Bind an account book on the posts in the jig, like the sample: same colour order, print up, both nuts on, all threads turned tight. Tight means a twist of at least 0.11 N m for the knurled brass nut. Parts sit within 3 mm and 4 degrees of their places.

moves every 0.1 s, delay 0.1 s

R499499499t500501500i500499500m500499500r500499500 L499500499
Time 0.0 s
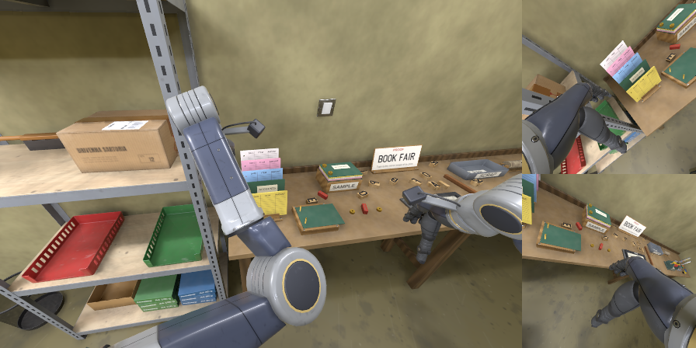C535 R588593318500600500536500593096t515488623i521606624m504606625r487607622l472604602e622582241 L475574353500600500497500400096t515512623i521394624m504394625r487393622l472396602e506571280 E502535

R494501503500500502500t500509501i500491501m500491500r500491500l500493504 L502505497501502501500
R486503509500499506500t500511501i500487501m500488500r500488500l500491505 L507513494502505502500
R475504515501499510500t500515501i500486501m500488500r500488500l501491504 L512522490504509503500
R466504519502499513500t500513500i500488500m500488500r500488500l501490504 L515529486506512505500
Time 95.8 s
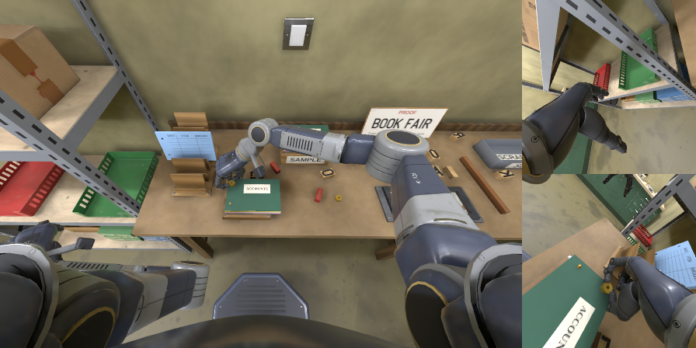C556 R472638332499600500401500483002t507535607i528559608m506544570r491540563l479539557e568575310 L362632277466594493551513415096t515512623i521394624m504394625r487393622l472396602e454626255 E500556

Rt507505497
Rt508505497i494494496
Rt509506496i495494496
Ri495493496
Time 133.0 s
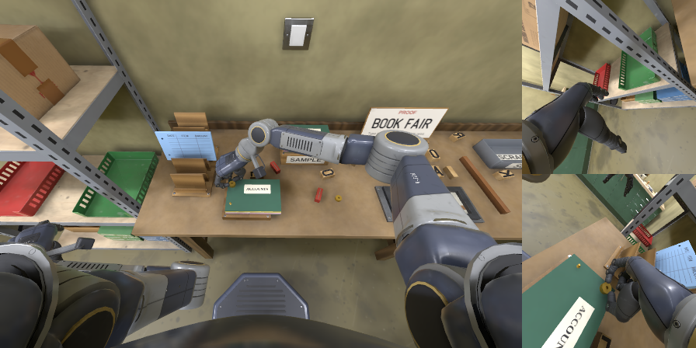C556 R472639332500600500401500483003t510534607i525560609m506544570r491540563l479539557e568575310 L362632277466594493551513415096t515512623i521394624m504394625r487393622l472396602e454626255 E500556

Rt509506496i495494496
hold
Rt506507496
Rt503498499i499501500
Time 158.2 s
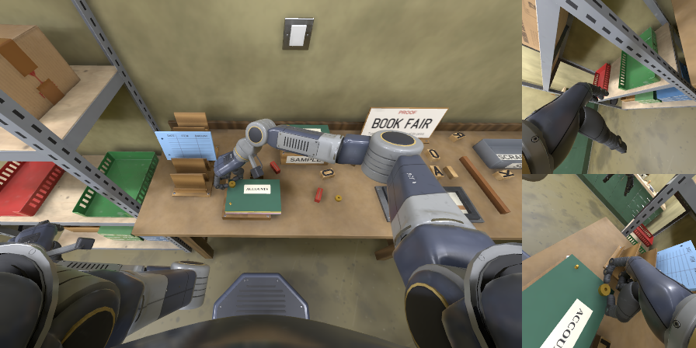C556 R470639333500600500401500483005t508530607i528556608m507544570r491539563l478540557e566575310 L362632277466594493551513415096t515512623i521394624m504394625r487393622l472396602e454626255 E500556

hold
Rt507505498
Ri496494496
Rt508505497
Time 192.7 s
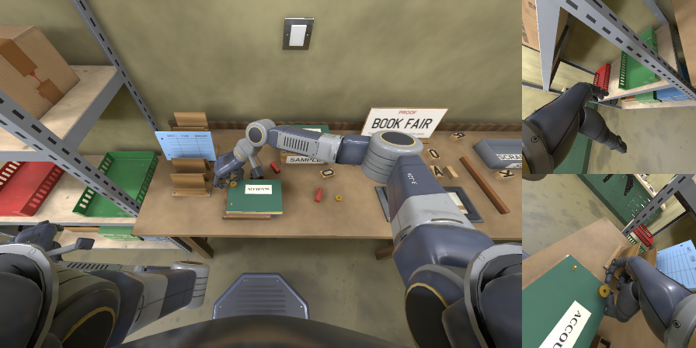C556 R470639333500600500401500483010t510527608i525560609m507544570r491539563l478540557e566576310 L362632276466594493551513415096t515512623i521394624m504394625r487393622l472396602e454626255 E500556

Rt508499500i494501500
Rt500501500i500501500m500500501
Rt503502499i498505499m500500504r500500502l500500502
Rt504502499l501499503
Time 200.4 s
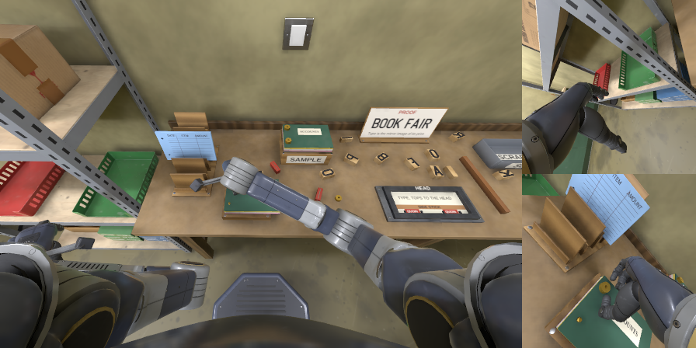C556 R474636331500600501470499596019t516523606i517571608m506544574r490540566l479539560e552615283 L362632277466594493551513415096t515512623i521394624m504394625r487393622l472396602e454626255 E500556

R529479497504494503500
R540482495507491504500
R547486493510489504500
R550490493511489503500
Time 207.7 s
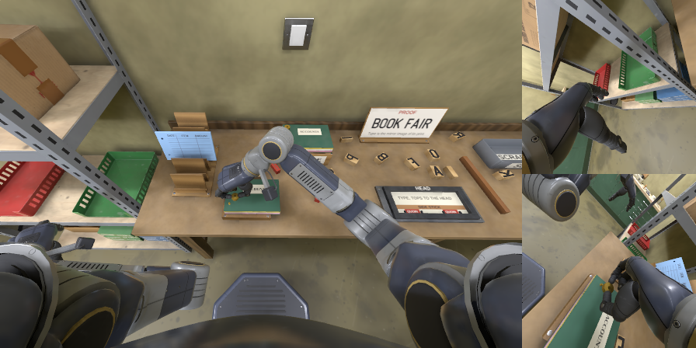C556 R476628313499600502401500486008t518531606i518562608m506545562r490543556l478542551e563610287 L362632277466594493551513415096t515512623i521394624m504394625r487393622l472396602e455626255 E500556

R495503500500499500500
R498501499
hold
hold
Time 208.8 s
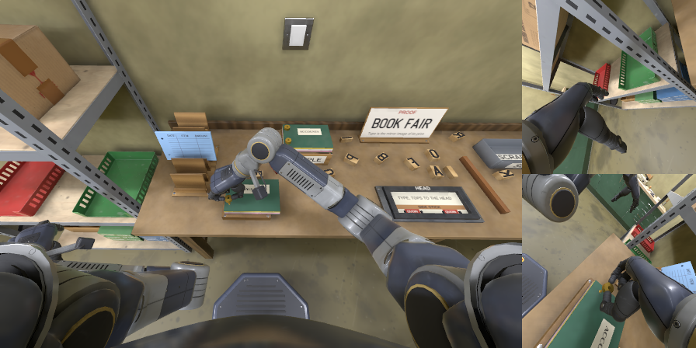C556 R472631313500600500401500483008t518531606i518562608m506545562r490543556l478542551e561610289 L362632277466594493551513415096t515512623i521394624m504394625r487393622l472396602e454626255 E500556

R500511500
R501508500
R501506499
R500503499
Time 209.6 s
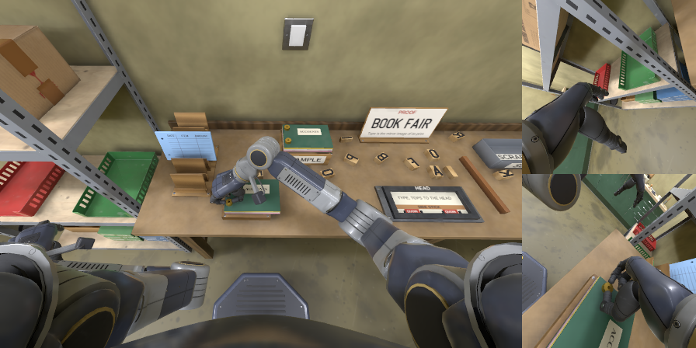C556 R472638314500600500401500483008t518531606i518562608m506545562r490543556l478542551e561611287 L362632277466594493551513415096t515512623i521394624m504394625r487393622l472396602e454626256 E500556

Rt500504498i500497498m500500501r500500501l500500501
Rt500498500i500504500m500500502r500499502l500499502
Rt499497500i501505500m500500503
Rt495498500i505503500r500499502l501499502
Rt490500500i509499500m500500502r500500502
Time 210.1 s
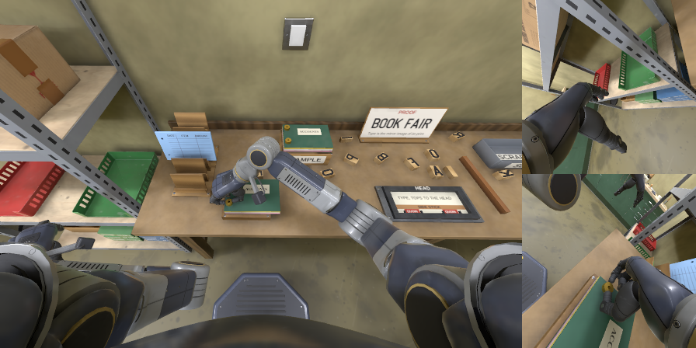C556 R472638314500600500401500483011t518529606i518565608m506545564r490542557l478541553e561611287 L362632277466594493551513415096t515512623i521394624m504394625r487393622l472396602e454626255 E500556

Rt488502500i511496500m500499502l501500502
Rt491503500i507495500r500500502
R501500499t498505500i502494499m500500502
Rt504508499i497492498l500500501
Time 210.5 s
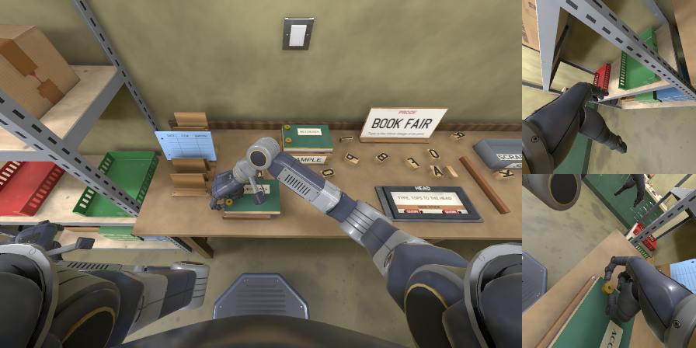C556 R472638314500600500401500483009t505530606i530563608m506545567r490542560l479540555e561611287 L362632277466594493551513415096t515512623i521394624m504394625r487393622l472396602e454626255 E500556

Rt507510498i495491497
Rt506507499
Rt506506498i495494497
Rt507505497m500500501r500500501
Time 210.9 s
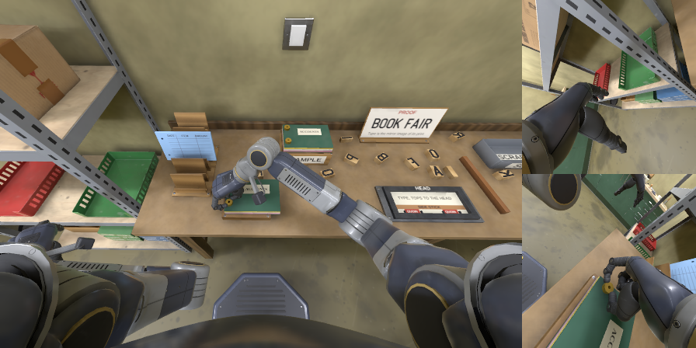C556 R472638314500600500401500483002t507535606i529559608m506545568r490542561l478540555e561611287 L362632277466594493551513415096t515512623i521394624m504394625r487393622l472396602e454626255 E500556

Rt508505497i494495497
Rt509505496i494495496
Rt509505496i494494496
Rt509506496
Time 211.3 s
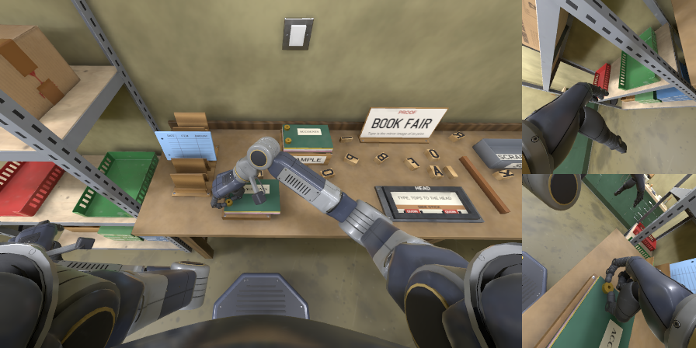C556 R472638314500600500401500483005t511533607i524562609m506545569r490542561l478540556e561611287 L362632277466594493551513415096t515512623i521394624m504394625r487393622l472396602e454626255 E500556

Ri497492496l500500501
Rt506507496
R500500497t503499499i498500500
Rt502497499i499503500
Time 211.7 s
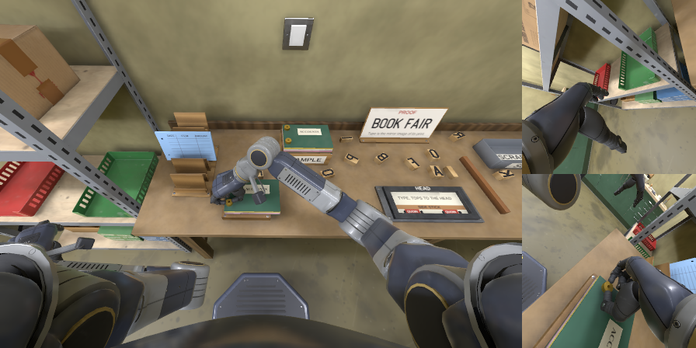C556 R472638314500600500401500483007t517532607i518563609m506545569r490542562l478540556e561611287 L362632277466594493551513415096t515512623i521394624m504394625r487393622l472396602e454626255 E500556

Rt501497499i499504500
Rt498498499i503503499
Rt492500500i508500500
Rt487502500i512497500
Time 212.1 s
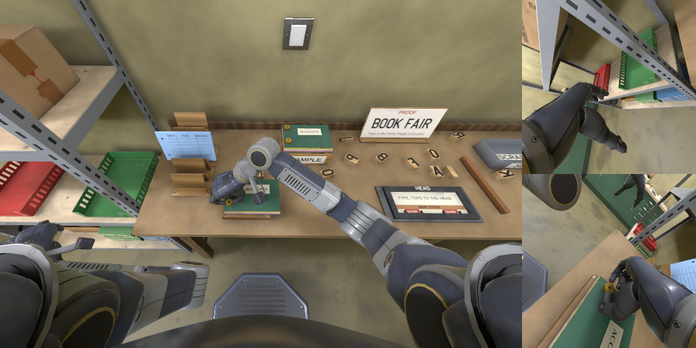C556 R472638314500600500401500483012t519528606i518566609m506545569r490542562l478540556e561611287 L362632277466594493551513415096t515512623i521394624m504394625r487393622l472396602e454626255 E500556

Rt487503500i510496500
Rt494505500i505494499
Rt502507499i499492498
Rt506509498i495491497
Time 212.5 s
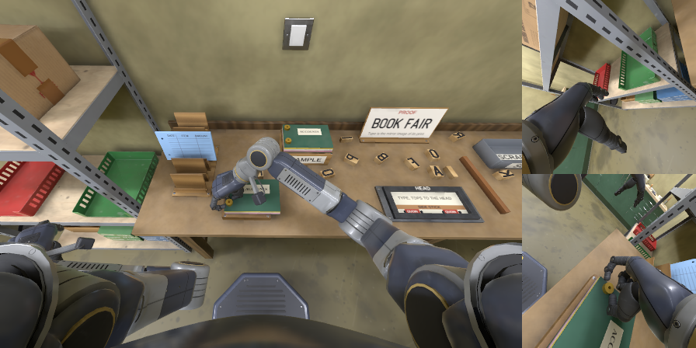C556 R472638314500600500401500483008t505531606i530563608m506545569r490542562l478540556e561611287 L362632277466594493551513415096t515512623i521394624m504394625r487393622l472396602e454626255 E500556

Rt507507498i495493497
hold
Rt507505498i495494497
Rt508505497i495494497
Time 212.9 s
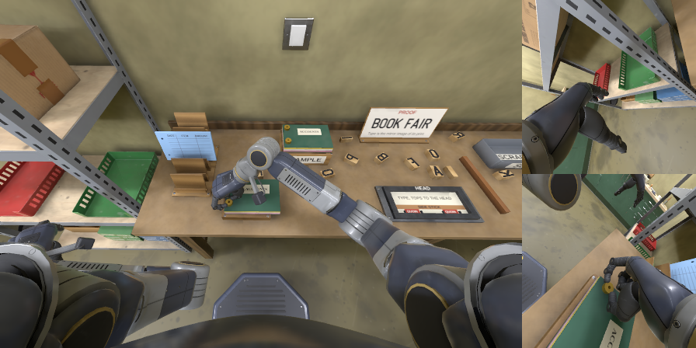C556 R472638314500600500401500483003t507534606i528559608m506545569r490542562l478540556e561611287 L362632277466594493551513415096t515512623i521394624m504394625r487393622l472396602e454626255 E500556

Rt508505497i494494497
Rt509505496i495494496
Rt509506496i495493496
Ri496492496
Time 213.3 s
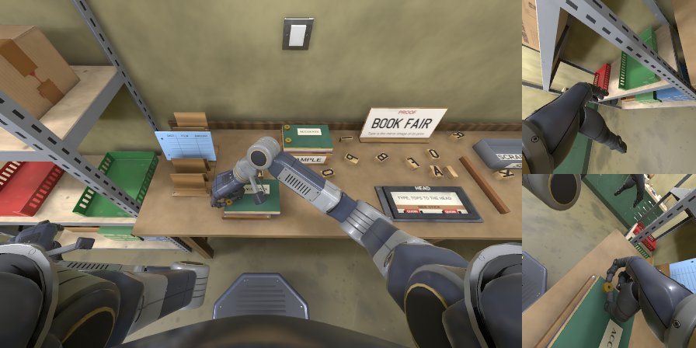C556 R472638314500600500401500483006t512533607i523562609m506545569r490542562l478540556e561611287 L362632277466594493551513415096t515512623i521394624m504394625r487393622l472396602e454626255 E500556

Rt506506496
Rt503499499i498499499
Rt502498499i499502499
Rt502497499i499504499
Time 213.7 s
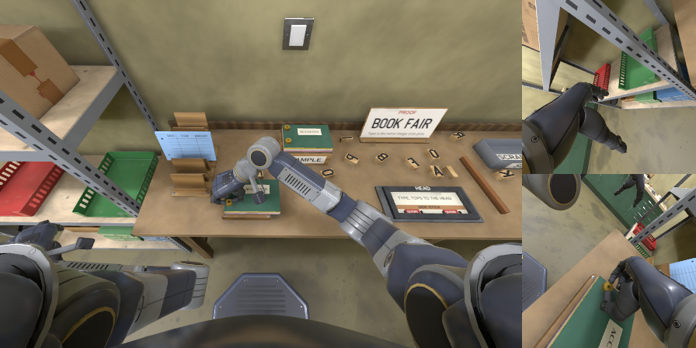C556 R472638314500600500401500483008t518531607i518563609m506545569r490542562l478540556e561611287 L362632277466594493551513415096t515512623i521394624m504394625r487393622l472396602e454626255 E500556

Rt499498499i501504499
Rt494499500i506502500
Rt489501500i511498500
Rt487503500i512495500
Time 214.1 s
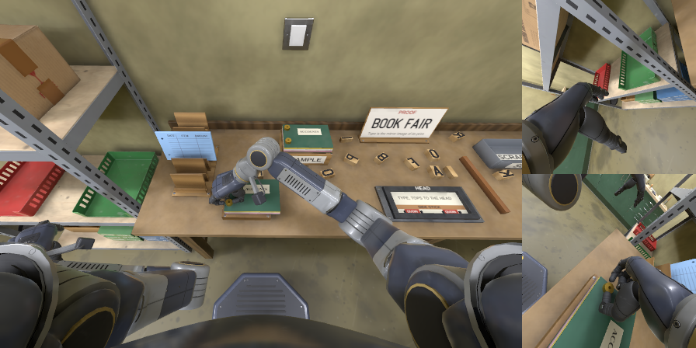C556 R472638314500600500401500483013t517528606i519567608m506545569r490542562l478540556e561611287 L362632277466594493551513415096t515512623i521394624m504394625r487393622l472396602e454626255 E500556

Rt492504500i507494500
Rt498506499i500493499
Rt504508499i495491498
Rt506509498i494491497
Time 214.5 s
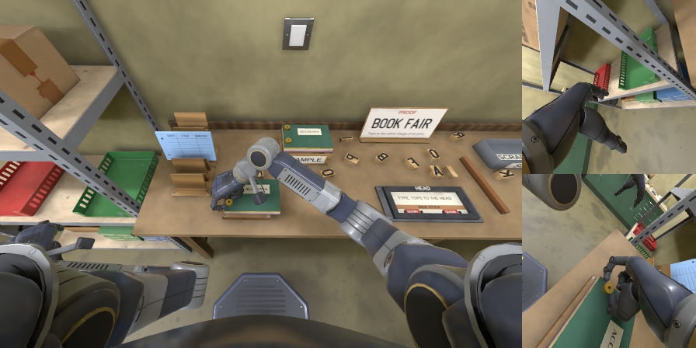C556 R472638314500600500401500483005t505532606i530561608m506545569r490542562l478540556e561611287 L362632277466594493551513415096t515512623i521394624m504394625r487393622l472396602e454626255 E500556

Rt507506499i496494498
Rt507506498i496494497
Rt508505497i496494496
Rt508505497i495494496
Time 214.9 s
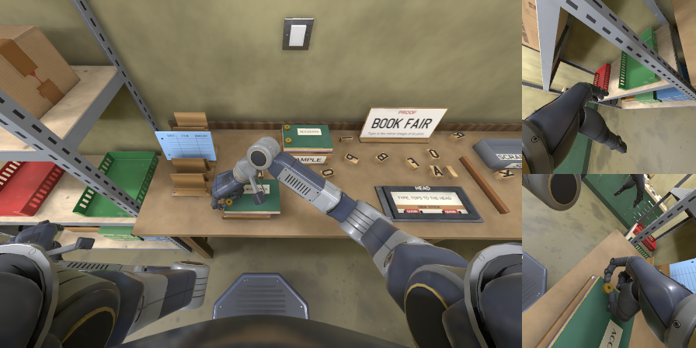C556 R472638314500600500401500483003t508534607i527560609m506545569r490542562l478540556e561611287 L362632277466594493551513415096t515512623i521394624m504394625r487393622l472396602e454626255 E500556

Rt508506496i494494496
Rt508506496
Rt508506496i495493496
Rt507506496
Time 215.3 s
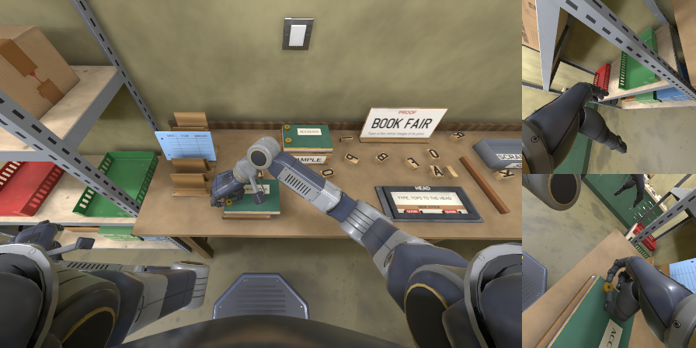C556 R472638314500600500401500483006t513533607i522563610m506545569r490542562l478540556e561611287 L362632277466594493551513415096t515512623i521394624m504394625r487393622l472396602e454626255 E500556

Rt506507496
Rt503498499i499501499
Rt502497499i499504499
Rt500497499
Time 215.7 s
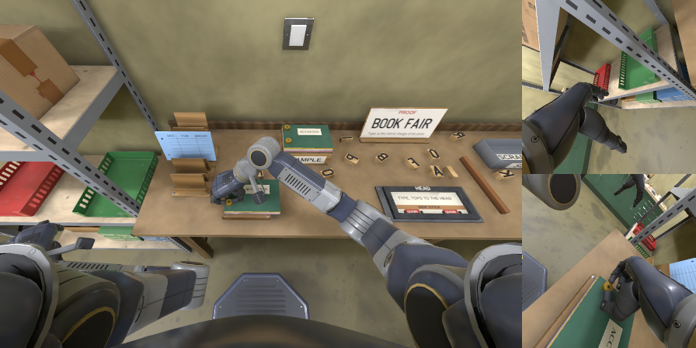C556 R472638314500600500401500483008t519531606i518563609m506545569r490542562l478540556e561611287 L362632277466594493551513415096t515512623i521394624m504394625r487393622l472396602e454626255 E500556

Rt496498500i504503500
Rt490500500i509500500
Rt487502500i512496500
Rt489504500i509495500
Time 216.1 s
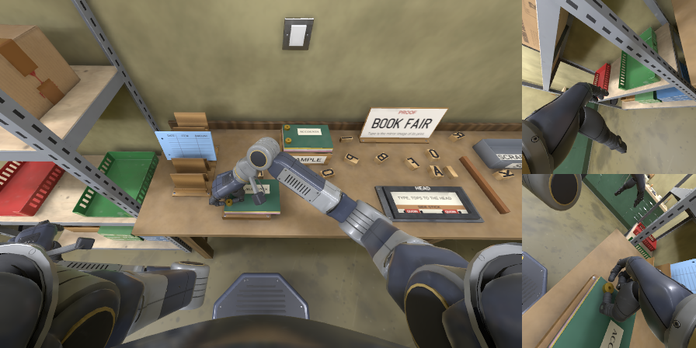C556 R472638314500600500401500483013t515528606i521567609m506545569r490542562l478540556e561611287 L362632277466594493551513415096t515512623i521394624m504394625r487393622l472396602e454626255 E500556

Rt496505500i504494500
Rt502508499i497492498
Rt506509498i495491497
Rt507507498i495493497
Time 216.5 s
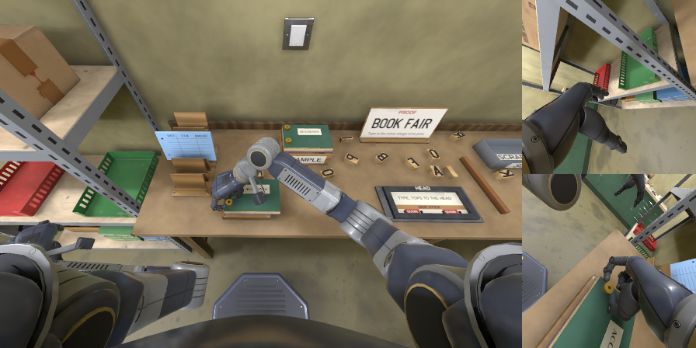C556 R472638314500600500401500483004t506534606i529560608m506545569r490542562l478540556e561611287 L362632277466594493551513415096t515512623i521394624m504394625r487393622l472396602e454626255 E500556

Rt507506498
Ri495494497
Rt508506497i495494496
Rt508506497i494494496
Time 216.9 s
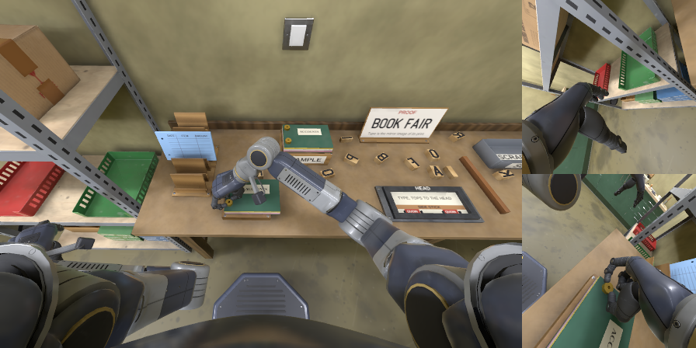C556 R472638314500600500401500483004t508534607i527560609m506545569r490542562l478540556e561611287 L362632277466594493551513415096t515512623i521394624m504394625r487393622l472396602e454626255 E500556

Rt509506496
Rt508506496i495493496
Rt507506496i496492496
Rt506507496
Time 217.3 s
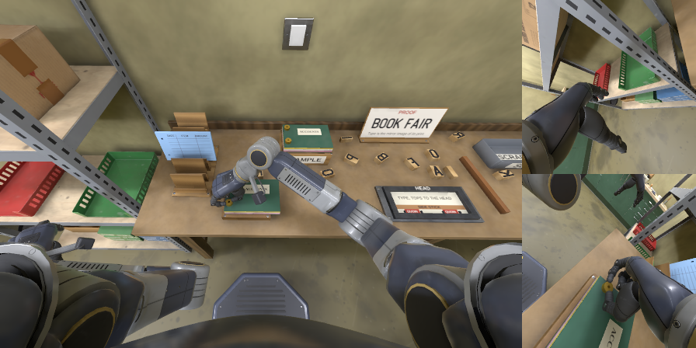C556 R472638314500600500401500483006t515532607i521563610m506545569r490542562l478540556e561611287 L362632277466594493551513415096t515512623i521394624m504394625r487393622l472396602e454626255 E500556

Rt503499499i499500499
Rt502498499i500503499
Rt501497499i499504499
Rt498498500i502503500
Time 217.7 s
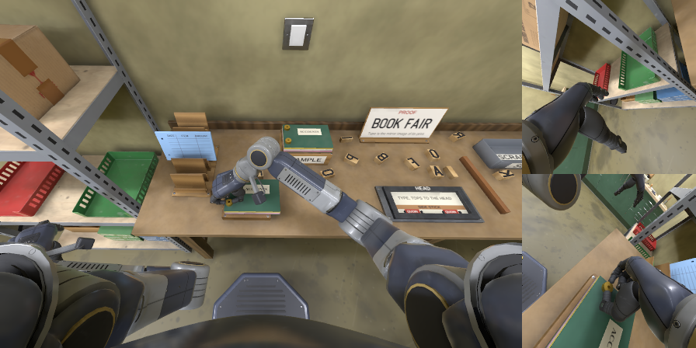C556 R472638314500600500401500483009t519531606i518564609m506545569r490542562l478540556e561611287 L362632277466594493551513415096t515512623i521394624m504394625r487393622l472396602e454626255 E500556

Rt493499500i507501500
Rt488501500i511498500
Rt487503500i511496500
Rt493504500i506495500
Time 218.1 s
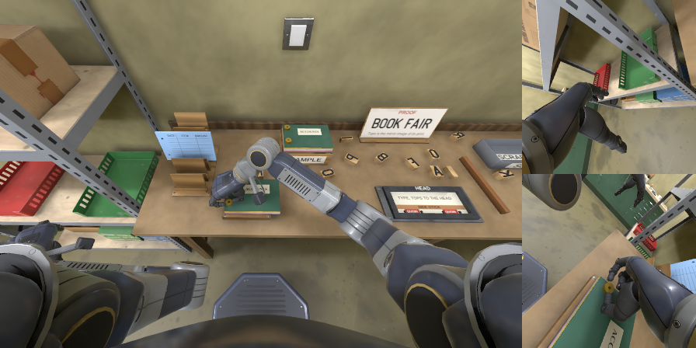C556 R472638314500600500401500483012t513529606i524566609m506545569r490542562l478540556e561611287 L362632277466594493551513415096t515512623i521394624m504394625r487393622l472396602e454626255 E500556

Rt500507499i500493499
R501500499t505509498i495491497
Rt506509498i495491497
Rt507506498i496494497
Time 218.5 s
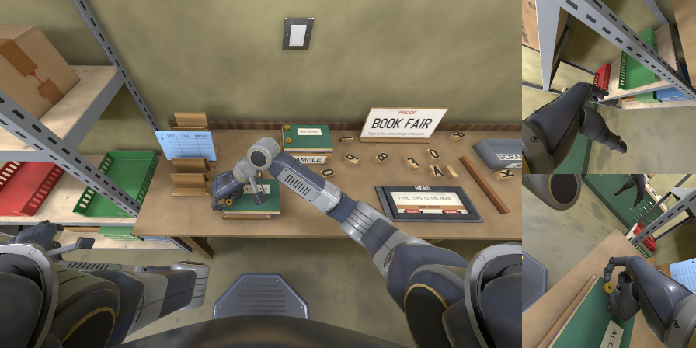C556 R472638314500600500401500483003t506534606i529559608m506545569r490542562l478540556e561611287 L362632277466594493551513415096t515512623i521394624m504394625r487393622l472396602e454626255 E500556

Ri495494497
Rt508505497
Rt508506497i494494496
Rt509506496
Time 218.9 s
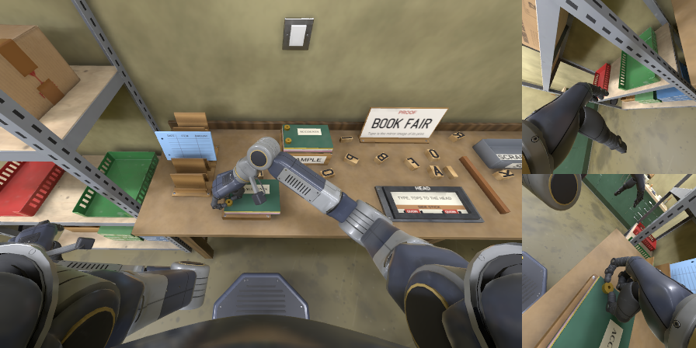C556 R472638314500600500401500483004t509534607i526561609m506545569r490542562l478540556e561611287 L362632277466594493551513415096t515512623i521394624m504394625r487393622l472396602e454626255 E500556

Rt509506496i495493496
Rt508506496i496492496
hold
hold
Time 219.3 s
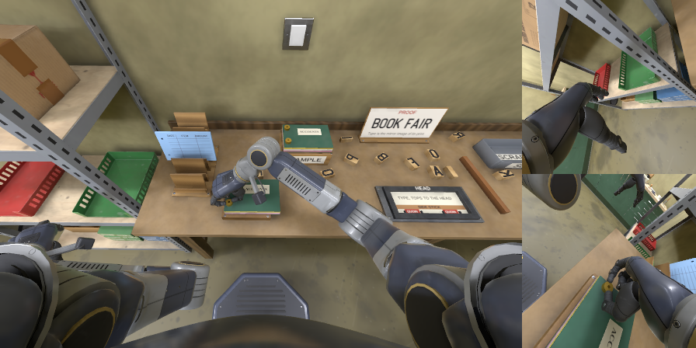C556 R472638314500600500401500483007t516532607i520563609m506545569r490542562l478540556e561611287 L362632277466594493551513415096t515512623i521394624m504394625r487393622l472396602e454626255 E500556

Rt502498499i499502499
Rt502497499i499504499
Rt500497499
Rt495498500i504502500
